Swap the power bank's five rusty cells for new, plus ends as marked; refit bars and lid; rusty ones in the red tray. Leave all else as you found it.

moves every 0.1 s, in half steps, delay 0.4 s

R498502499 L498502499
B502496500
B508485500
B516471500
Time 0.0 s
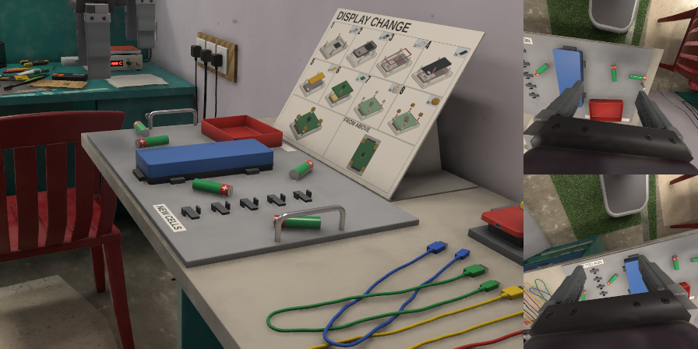C520 R444541465501600501462500592094e423419455 L448539528501600500461500592094e410425527

B523460501
B527453501
B527452500
R499502502 L499502502 B525456500
B520464500
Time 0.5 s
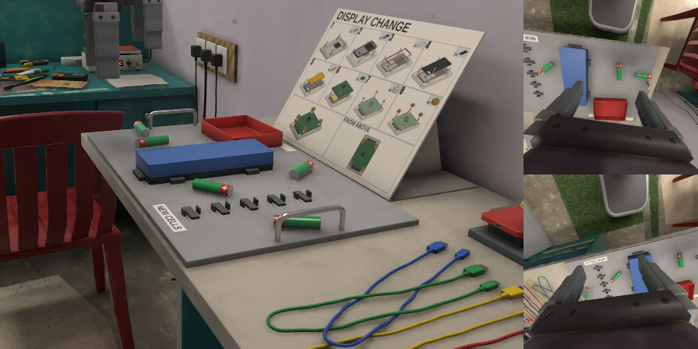C520 R452540459501600500462500592094e433419448 L456539521501600500461501592094e419425520

B513478501
B505491500
hold
hold
hold
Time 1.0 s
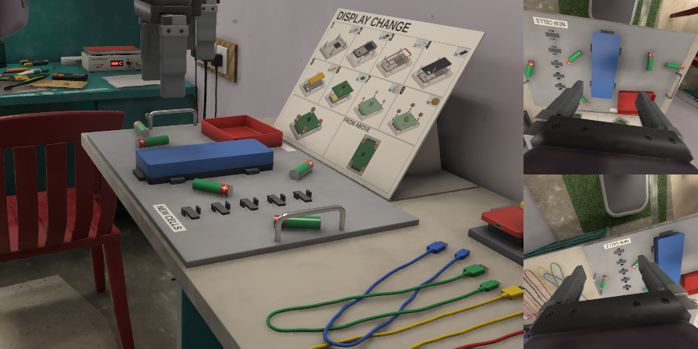C520 R473541443500600501461499592094e451418434 L476539505500600500461500592094e437425506

hold
hold
hold
hold
hold
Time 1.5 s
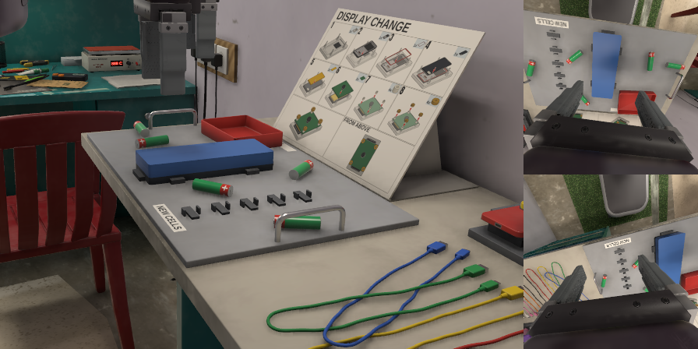C520 R472541444501600500462500592094e451419434 L475539506501600500461500592094e438425505

R496504500 L496504500
R498514499e496508498 L498514499e497508501
R500530500e494524498 L500530500e496524500
R500544500e494538498 L499544502e497538501
R497552501e502544501 L497552501e500544500
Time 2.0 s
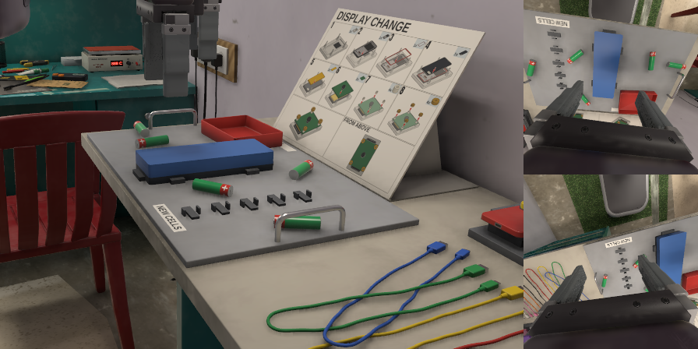C520 R472541443501600500462500592094e451419433 L476539506501600500461500592094e438425505

R497554501e504544502 L496554500e502544501
R497548501e498542499 L498548499e498542499
R498542499e493538497 L498542499e496538500
R498542499e493536497 L498540499e496536500
R498534499e489530495 L498534499e493532501
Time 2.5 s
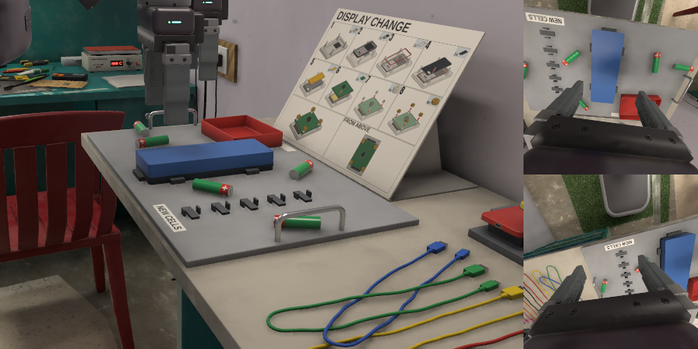C520 R472552443500600500462500592094e453429434 L476551506500600500461500592094e439435505

R497520501e485518494 L497522501e489522500
hold
hold
R498502499
hold
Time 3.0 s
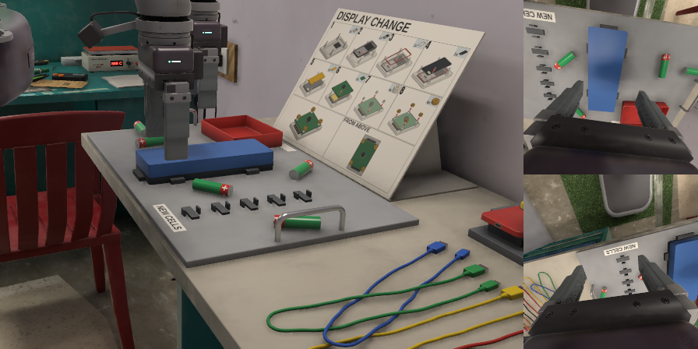C520 R472561443501600501462500592094e451439434 L476560506500600500461500592094e438445505

L498502499500500500460
R499506513501500498500 L500508506496500498460
R499508528502500496500 L501516513492498494460
R500512556502498494500 L503534529481496490460
R505518587504496491500 L507554546469494485460
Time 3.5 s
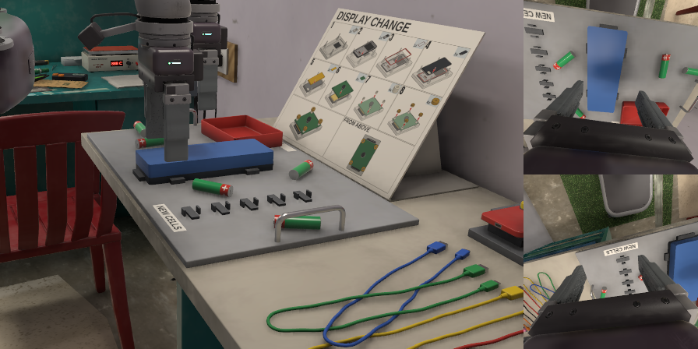C520 R472561443501600501462500592094e451439433 L476559506500600500461500592077e438445505

R505522611505496487500 L509564560465492481486
R507524622506496485500 L510562563465492479500
R504524625508494486500 L509548550473494482500
R504524625508494486500 L506532531481496488500
R504524619508496486500 L503516514490498493500
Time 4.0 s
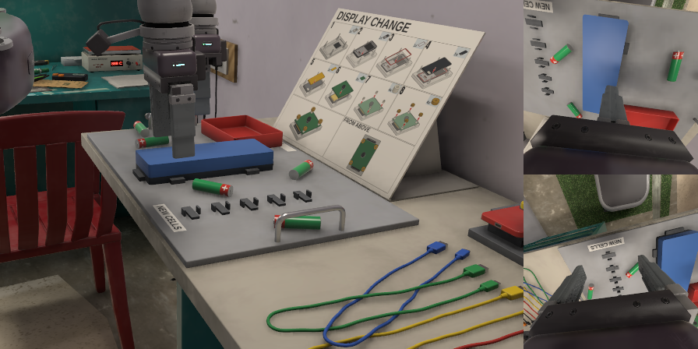C520 R473564461507600503460500592094e451443444 L477570515510598480459522588000e441453519

R505524611508496486500
R504518588507496488500
R503512560 L499502497
R501506533504498495500
hold
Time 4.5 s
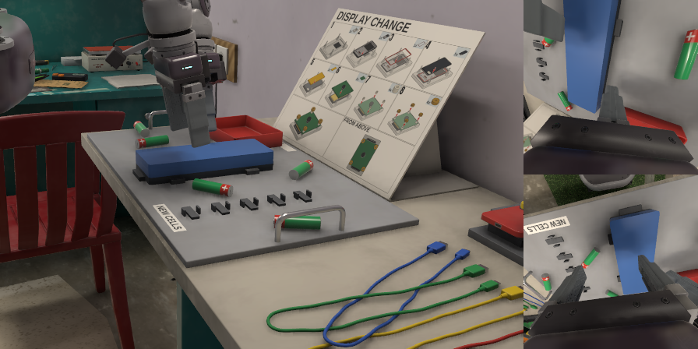C520 R475570493519598508456501590094e445455459 L479577523520592466459539582000e442462531

R500500500503500499500
hold
hold
hold
hold
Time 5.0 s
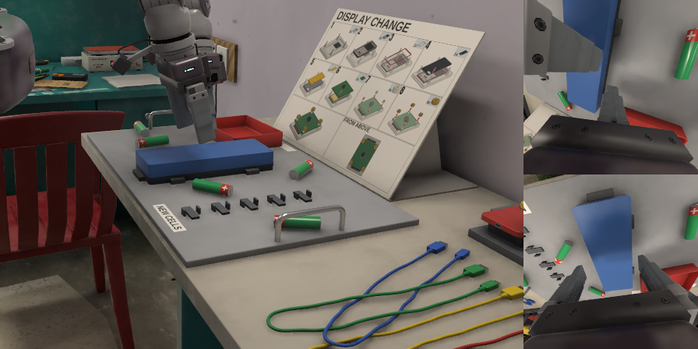C520 R475572501522597511455500589094e443458463 L479577523520592466459539582000e442462531

R497504497 L497504497
hold
L497502497
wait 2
R498514499
R496526500 L499506497
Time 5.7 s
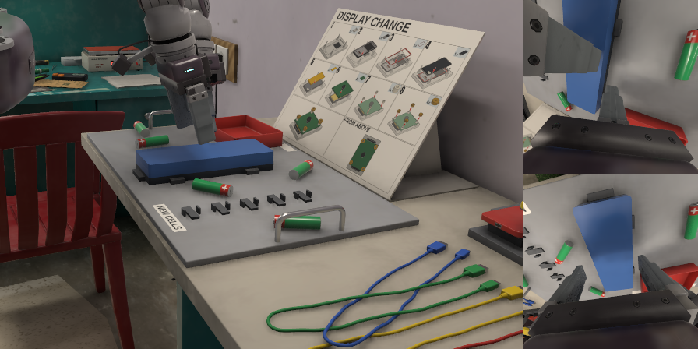C520 R475572501522597511455500589094e443458463 L479577523520592466459539582000e442462531

R493532501 L504522491
R494532500 L507538483501500498500
R496534498 L508540482
R498532499 L505534483
R496528498 L504524486
R498522499 L501516492
